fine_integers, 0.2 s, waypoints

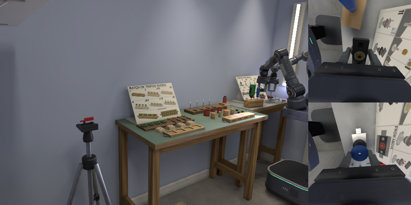R 438 -90 136, 0 0 -100, 100 0 0, 52. L 438 91 147, 0 0 -100, 100 1 0, 56. Base. Camera -902 2296 548, 81 -54 -23, -55 -84 2
43821,-9042,13599,22191,22207,-33,5183,43756,9065,14746,-22057,-22355,-63,5560,0,0,0

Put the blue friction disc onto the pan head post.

43853,-9001,12711,22185,22195,-17,4376,43784,9076,14822,-22064,-22362,-71,4476,15,-13,2
